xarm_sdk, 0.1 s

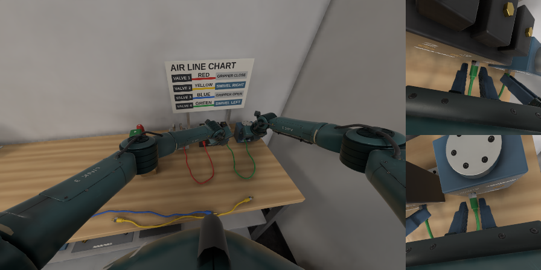R 686 -198 59, 44 19 -88, 20 -97 -11, 22. L 667 -86 57, 54 -34 -77, 18 -84 50, 22. Base. Camera 113 5 562, 76 4 -65, 5 -100 0
right.set_servo_cartesian([685.7, -198.4, 59.0, -172.6, -27.9, 8.3])
right.set_gripper_position(170)
left.set_servo_cartesian([666.9, -86.4, 56.9, 146.6, -23.5, 26.7])
left.set_gripper_position(171)
base.move(0.0, 0.0, 0.0)

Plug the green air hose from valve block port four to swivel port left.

right.set_servo_cartesian([685.8, -198.9, 59.0, -172.6, -27.8, 8.3])
right.set_gripper_position(224)
left.set_servo_cartesian([667.0, -85.8, 57.0, 146.6, -23.0, 26.6])
left.set_gripper_position(225)
base.move(-0.1, 0.0, 0.0)
